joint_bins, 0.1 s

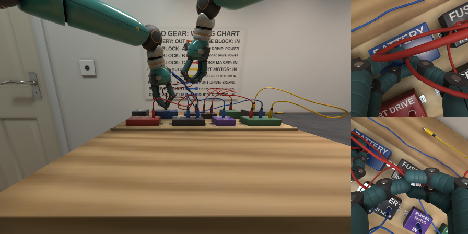R joints 128 46 -86 69 95 -71 106, 690 -67 161, 40 13 -91, 55 -82 12, 0, tips 0 -7 129, 12 3 130, -12 3 131. L joints 120 41 -86 66 -86 67 -67, 683 40 71, 31 -17 -94, -48 -88 0, 0, tips 0 5 143, 12 -12 147, -12 1 143. Torso joints 397. Base. Head 0 13. Camera 190 0 126, 98 0 -22, 0 -100 0

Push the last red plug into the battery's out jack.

128 128 128 128 128 128 128 0 128 128 128 128 128 128 128 128 128 128 128 128 128 128 128 128 0 128 128 128 128 128 128 128 128 128 128 128 128 128 128 128
